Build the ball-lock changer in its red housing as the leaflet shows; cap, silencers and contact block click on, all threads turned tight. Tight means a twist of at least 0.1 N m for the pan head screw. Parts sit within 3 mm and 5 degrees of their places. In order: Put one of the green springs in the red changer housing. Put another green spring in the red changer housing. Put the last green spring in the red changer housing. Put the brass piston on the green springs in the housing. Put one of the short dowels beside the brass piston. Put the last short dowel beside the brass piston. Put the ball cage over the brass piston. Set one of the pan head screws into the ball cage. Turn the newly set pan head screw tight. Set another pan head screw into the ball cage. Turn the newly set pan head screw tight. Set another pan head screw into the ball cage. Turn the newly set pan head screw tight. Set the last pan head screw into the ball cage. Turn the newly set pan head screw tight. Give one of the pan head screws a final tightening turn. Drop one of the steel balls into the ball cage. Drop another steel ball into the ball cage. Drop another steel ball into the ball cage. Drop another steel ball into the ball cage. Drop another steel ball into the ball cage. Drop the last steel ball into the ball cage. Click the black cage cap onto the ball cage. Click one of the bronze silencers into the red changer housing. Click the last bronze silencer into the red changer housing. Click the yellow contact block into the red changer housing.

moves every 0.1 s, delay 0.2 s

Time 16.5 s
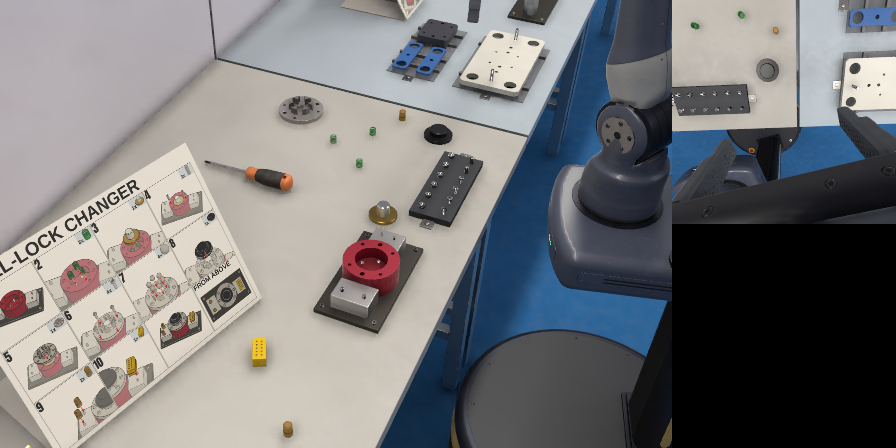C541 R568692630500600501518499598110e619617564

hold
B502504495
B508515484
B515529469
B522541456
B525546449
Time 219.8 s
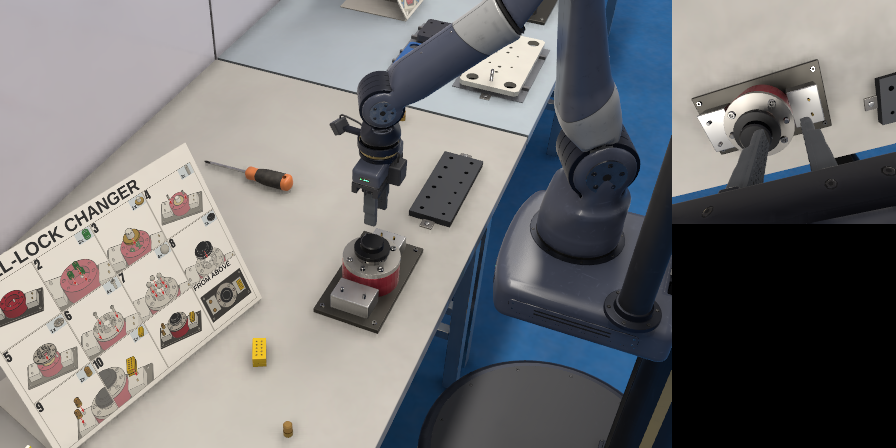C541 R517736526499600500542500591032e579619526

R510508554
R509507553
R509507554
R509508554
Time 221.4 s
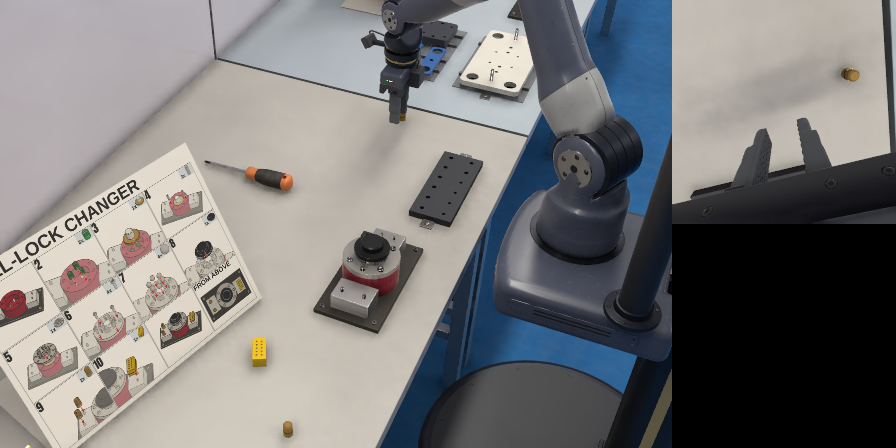C541 R533748619500600500542500591030e573633570

R507515534
R504514520
R501508509
hold
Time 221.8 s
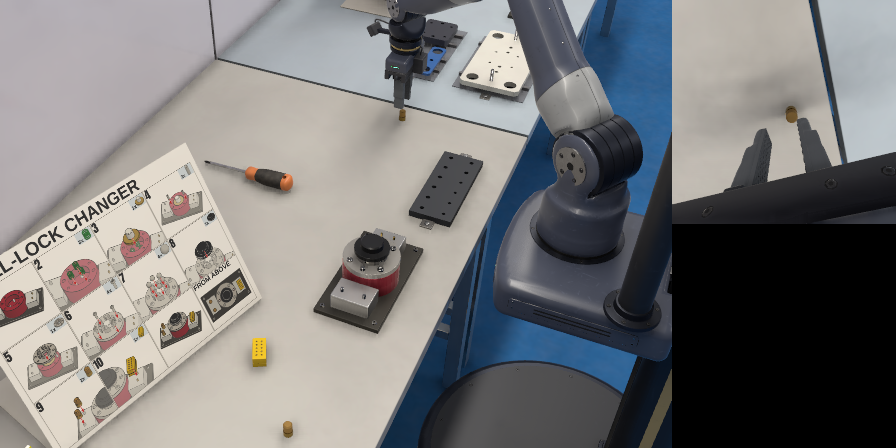C541 R537754639500600500542500591030e572643582

hold
hold
hold
hold
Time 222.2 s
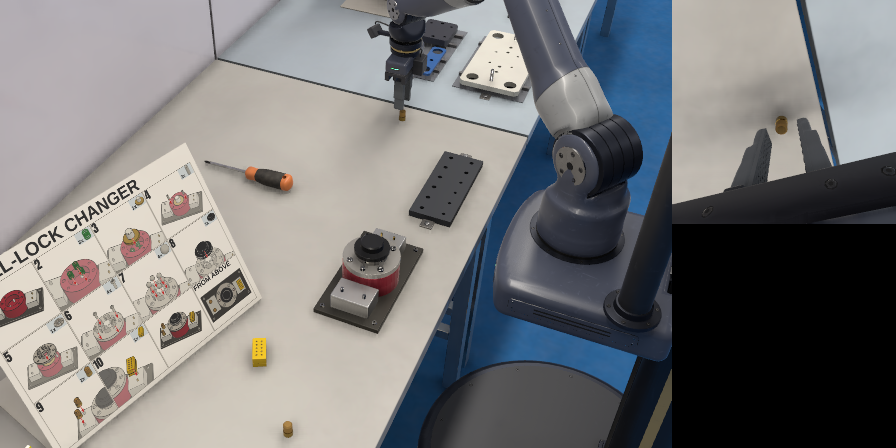C541 R537756641500600501542499591030e572645584

R501499499
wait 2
R500500499
R501506497
R502512496
R501515497
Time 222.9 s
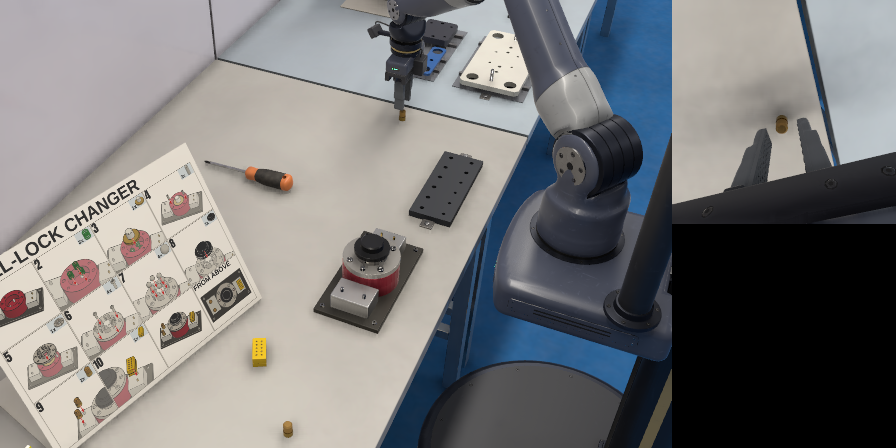C541 R537756641500600501542499591030e572645584

R501514498
R501508499
hold
hold
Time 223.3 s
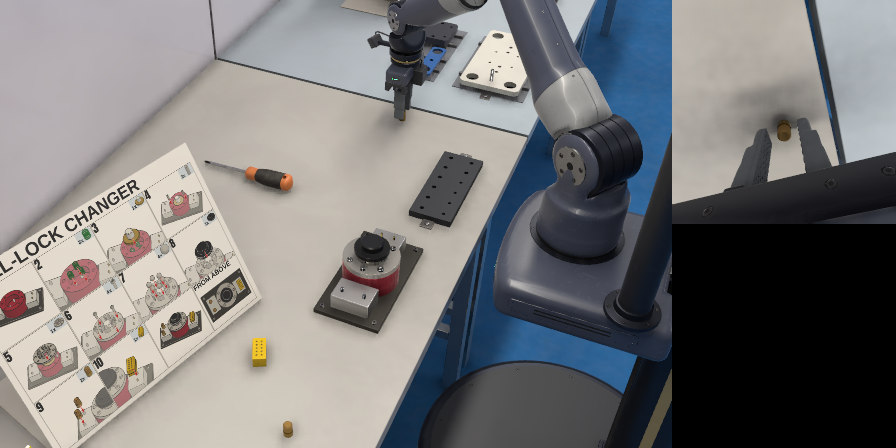C541 R537762640500600501542499591030e571647586

R500499499500500500477
hold
hold
hold
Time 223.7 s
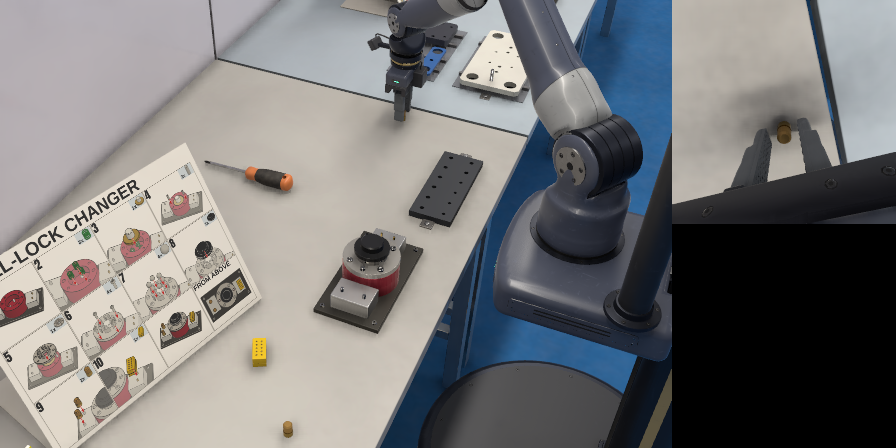C541 R537762640500600501542499591026e570647586

hold
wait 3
R501493500
R501485500
R501480499
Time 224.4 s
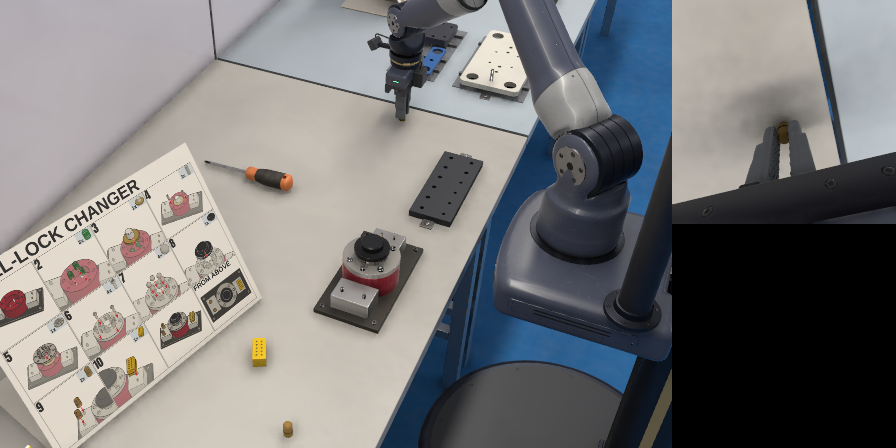C541 R537762640500600501542499591013e570647586

R501475498
R500465497
R498456492
R495457478
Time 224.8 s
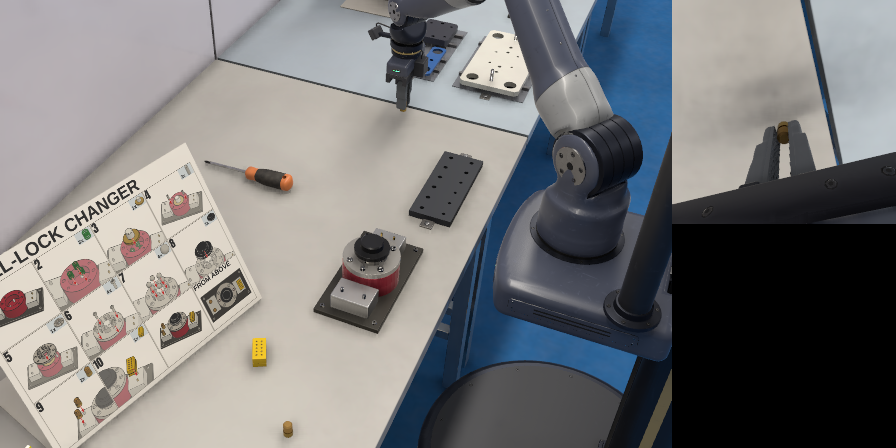C541 R538755640500600501542499591013e572643583

R492465464
R490478454
R489490449
R488497445
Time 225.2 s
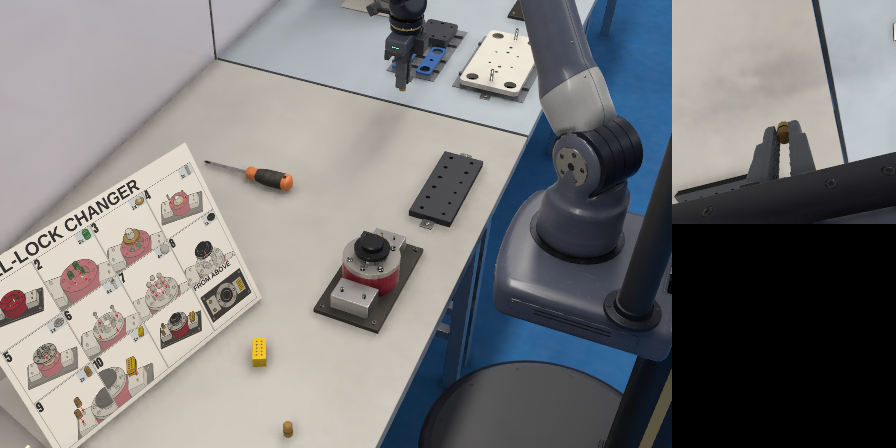C541 R535737631500600501542499591013e576633572

R487499445
R487499446
R488499446
R488499446
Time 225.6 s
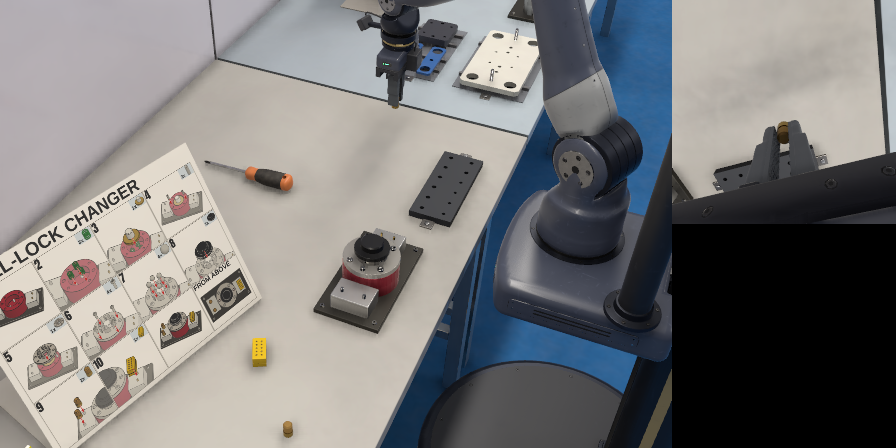C541 R530735608500600501542499591013e577626558

R487499446
R487499446
R488499447
R488500446
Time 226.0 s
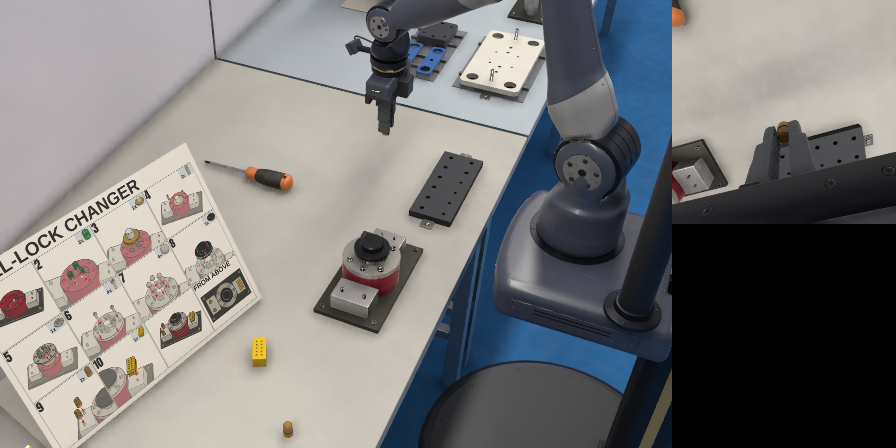C541 R524735584500600501542499591013e577622547

R487500446
R487499446
R487499446
R487499447
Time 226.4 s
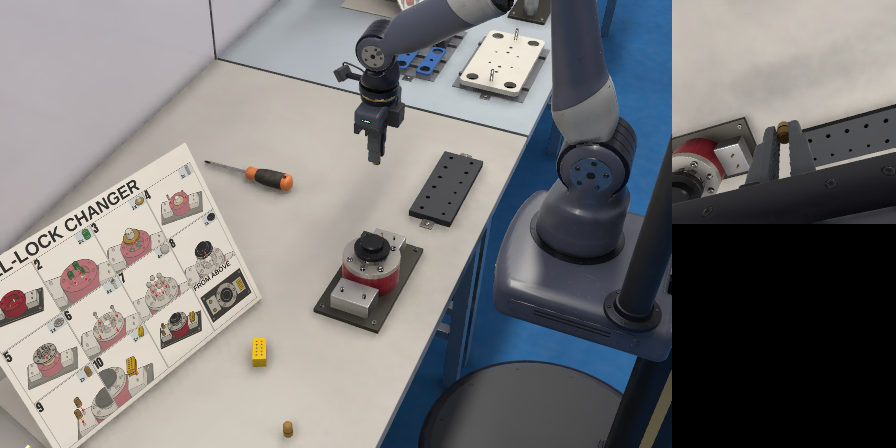C541 R518735561500600501542499591013e577620538

R487500446
R487500447
R487499446
R486499446
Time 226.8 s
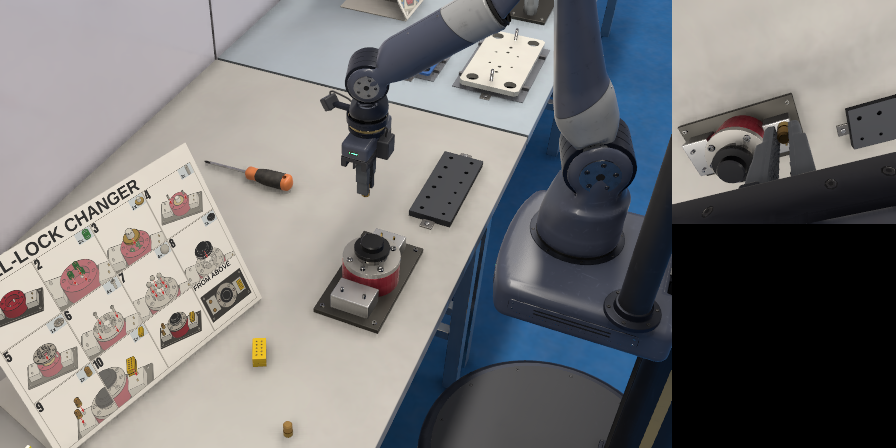C541 R512735537499600501542499591013e576620530

R486502447
R487509449
R488518453
R491528466
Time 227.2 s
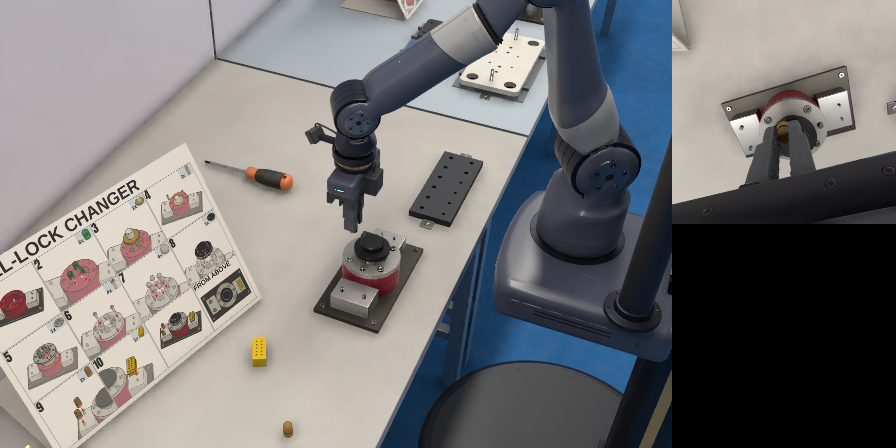C541 R506735513499600501542499591013e571622521

R495533481
R498524493
R499510499
R500502501
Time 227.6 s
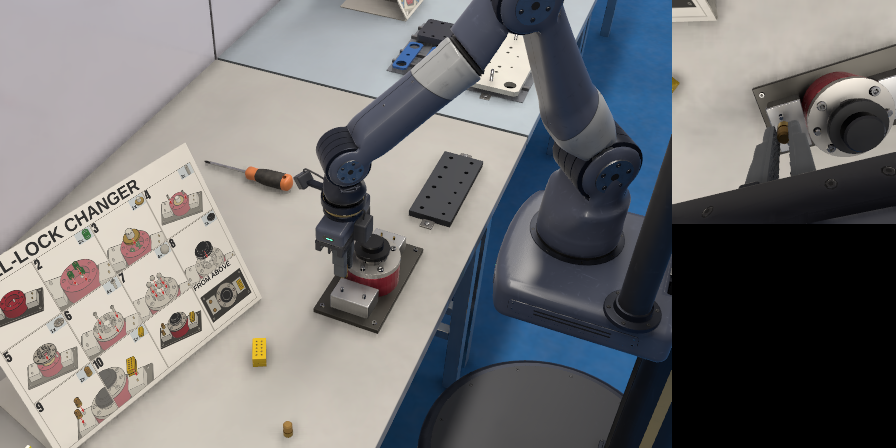C541 R503746498500600500542500591013e561628514

hold
hold
hold
hold
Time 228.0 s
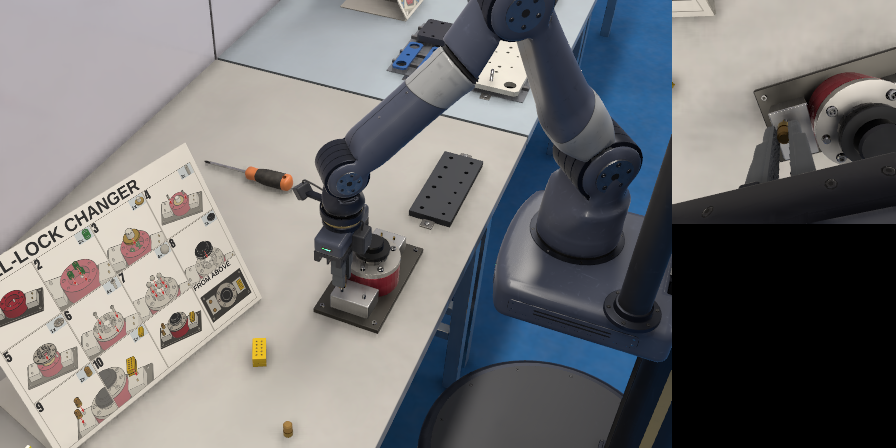C541 R502749497499600500542500591013e559629513

hold
R501499502
R502499502
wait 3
R501500501
R501501501
R501502501
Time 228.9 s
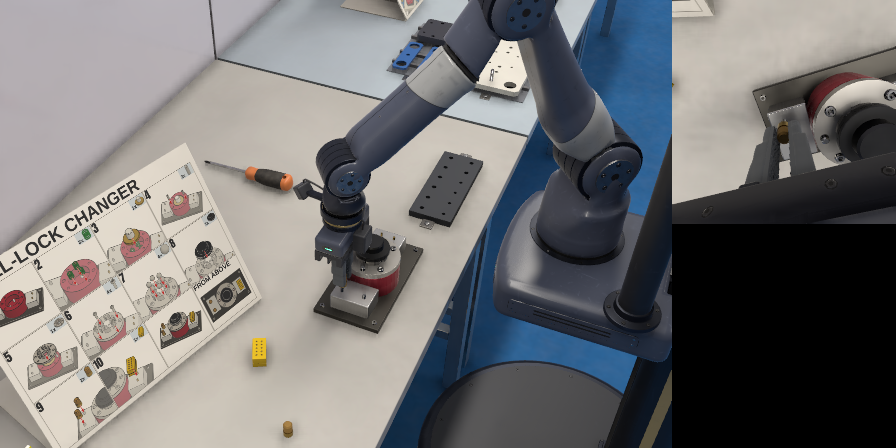C541 R502749498499600500542500591013e559629513

R501503501
R501504501
R501504501
R501504501
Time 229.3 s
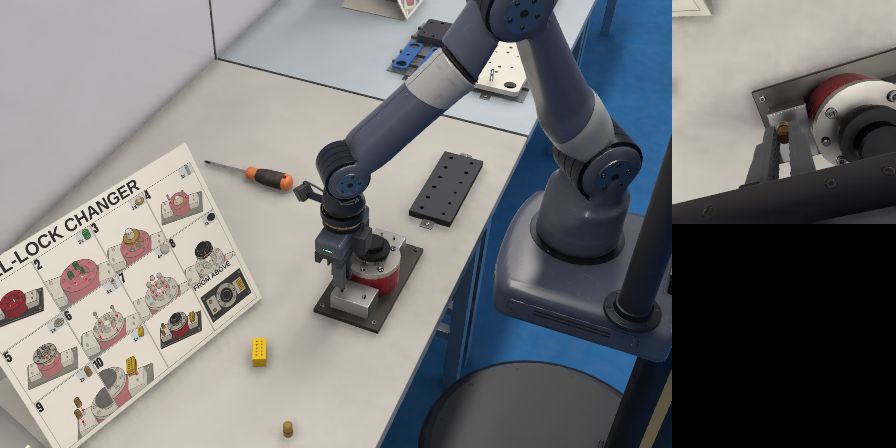C541 R502750498499600500542500591013e559630513

R501504501
R501504501
hold
hold
